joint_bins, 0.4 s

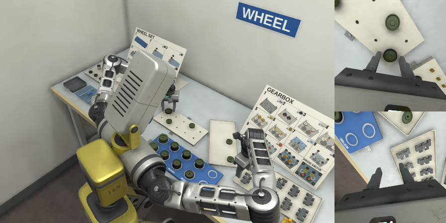R joints 124 56 -122 109 -74 82 -46, 416 -265 121, 0 0 -100, 100 5 0, 48. L joints 110 55 -122 100 99 -73 86, 449 291 39, 0 0 -100, -72 70 0, 51. Torso joints 319. Base. Camera -215 -588 1045, 44 59 -68, 80 -60 0

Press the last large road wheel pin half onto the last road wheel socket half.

128 128 128 128 128 128 128 112 124 127 127 128 125 132 129 118 128 128 128 128
